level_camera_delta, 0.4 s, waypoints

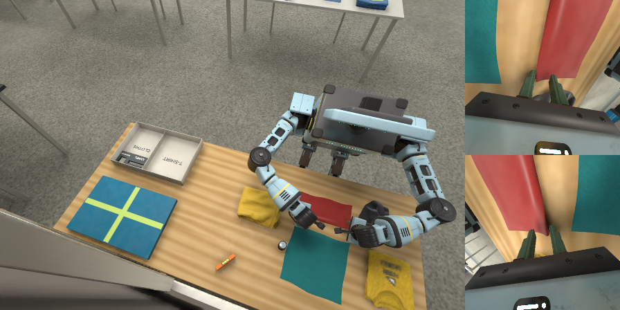R 308 1108 372, 15 90 41, -29 44 -85, 28. L 530 1111 301, 15 90 42, 29 -44 85, 29. Base. Camera 1136, -2 84 54, 100 2 0

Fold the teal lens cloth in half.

R493497480477500508501 L493497479477500508500 B500500500
